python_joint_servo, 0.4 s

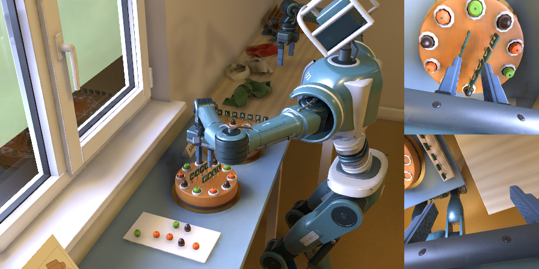R joints 117 75 -91 121 -70 108 -130, 338 -319 304, 0 0 -100, 0 -100 0, 110. L joints 98 71 -104 121 -91 83 -39, 377 296 137, 1 -1 -100, 100 0 1, 31. Torso joints 374. Base. Camera -308 1497 1070, 43 -74 -51, -87 -50 -1
right.servo_j([2.049, 1.304, -1.589, 2.114, -1.222, 1.879, -2.278])
right.gripper.move(0.110)
left.servo_j([1.717, 1.231, -1.819, 2.117, -1.586, 1.442, -0.689])
left.gripper.move(0.031)
torso.move(0.374)
base.move(0.000, 0.000, 0.000)

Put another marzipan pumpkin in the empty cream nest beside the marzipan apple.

left.servo_j([1.709, 1.554, -1.792, 2.136, -1.612, 1.495, -0.986])
